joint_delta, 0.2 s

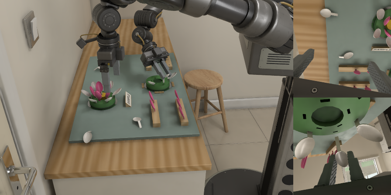R joints 86 22 -108 91 -39 45 40, 427 -10 88, -56 61 -56, -74 -67 1, 23. L joints 119 28 -122 91 -72 25 149, 571 274 204, 0 0 -100, 0 -100 0, 110. Torso joints 745. Base. Camera 299 1152 679, 15 -84 -51, -99 -16 -3

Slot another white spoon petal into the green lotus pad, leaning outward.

R496498497495501499496498 B500500500
